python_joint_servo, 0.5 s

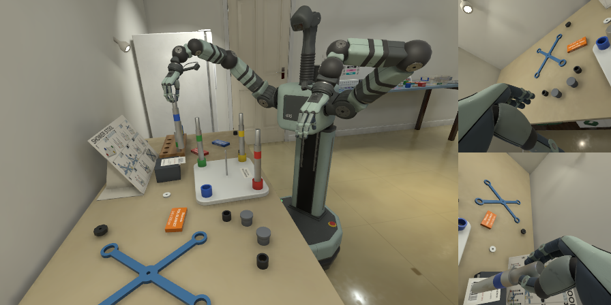R joints 144 27 34 55 49 -48 -66, 612 -310 367, -1 0 -100, 95 30 -1, 14, tips 12 25 104, 19 51 105, 5 52 105, -9 36 47. L joints 154 47 57 115 71 -11 -25, 473 235 294, 0 0 -100, -100 0 0, 81, tips 13 10 103, 18 -89 104, 3 -89 105, -11 -90 102. Torso joints 594. Base. Camera 1112 551 521, -63 -67 -40, -71 70 -5
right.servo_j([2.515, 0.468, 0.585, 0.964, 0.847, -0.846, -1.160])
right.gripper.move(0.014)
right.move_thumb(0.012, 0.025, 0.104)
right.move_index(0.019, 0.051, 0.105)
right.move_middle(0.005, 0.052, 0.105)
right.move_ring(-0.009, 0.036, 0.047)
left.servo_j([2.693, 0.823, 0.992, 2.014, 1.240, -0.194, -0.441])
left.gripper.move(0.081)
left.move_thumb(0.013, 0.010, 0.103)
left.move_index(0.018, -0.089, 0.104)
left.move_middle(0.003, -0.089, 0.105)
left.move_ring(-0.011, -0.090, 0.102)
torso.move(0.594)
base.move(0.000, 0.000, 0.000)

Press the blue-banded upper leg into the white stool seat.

right.servo_j([2.383, 0.280, 0.703, 0.907, 0.731, -0.847, -1.055])
right.gripper.move(0.000)
right.move_thumb(0.012, 0.038, 0.100)
right.move_index(0.019, 0.044, 0.103)
right.move_middle(0.005, 0.046, 0.102)
left.servo_j([2.694, 0.824, 0.992, 2.015, 1.240, -0.194, -0.440])
